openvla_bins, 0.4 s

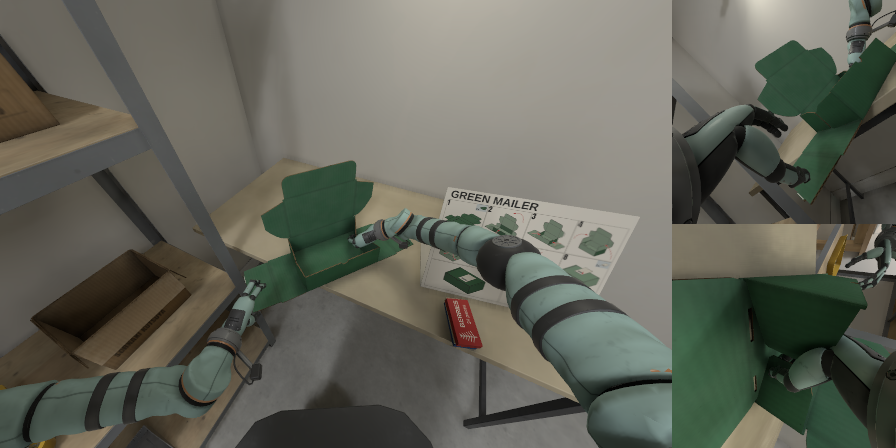R 66 50 785, -31 -4 95, -85 46 -26, 0, tips 18 35 102, 18 45 105, 3 39 104. L -195 194 571, 9 6 99, -11 99 -5, 60, tips 12 -3 104, 18 -76 106, 3 -76 105. Base. Head -3 39. Camera 613, 1 -71 -71

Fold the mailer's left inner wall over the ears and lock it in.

128 128 128 131 127 129 0 128 128 128 128 128 128 128 128 128 128 137 141 128 128 128 190 128 128 128 128 128 128 128 128 128 128 128 128 128 128
